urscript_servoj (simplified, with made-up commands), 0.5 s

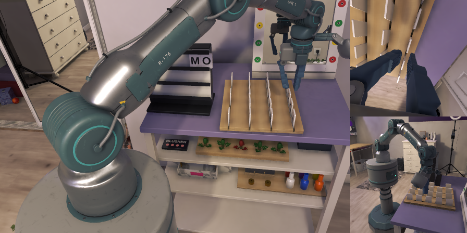R joints 15 59 57 0 64 138, 727 -191 99, -1 1 -100, 45 -89 -1, 18. Torso joints 162. Camera -179 -437 638, 60 54 -58, 61 -79 -11
servoj([0.2686, 1.0327, 1.0013, 0.0031, 1.1186, 2.4010])
rq_move(204)
set_torso([0.162])

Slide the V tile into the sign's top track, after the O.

servoj([0.2708, 1.0445, 1.0125, 0.0054, 1.0866, 2.4050])
